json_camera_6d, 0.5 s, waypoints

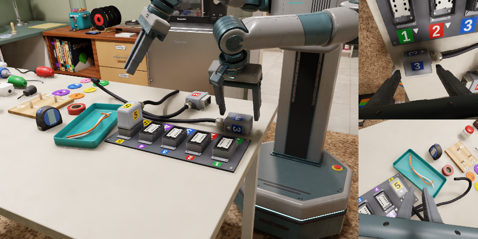R -141 -149 894, -50 80 33, -31 -52 79, 20. L 174 -20 899, 22 68 70, -89 -16 43, 90. Camera 436, -4 -90 -44
{"right": {"position": [-0.141, -0.149, 0.894], "rotation": [-0.809, -0.290, -0.511, -0.314, -0.522, 0.793], "gripper": 0.020}, "left": {"position": [0.174, -0.020, 0.899], "rotation": [-0.408, 0.718, -0.564, -0.887, -0.165, 0.432], "gripper": 0.090}}

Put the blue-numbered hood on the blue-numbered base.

{"right": {"position": [-0.141, -0.149, 0.894], "rotation": [-0.809, -0.287, -0.513, -0.315, -0.524, 0.791], "gripper": 0.020}, "left": {"position": [0.179, -0.006, 0.915], "rotation": [-0.410, 0.721, -0.559, -0.887, -0.174, 0.427], "gripper": 0.090}}
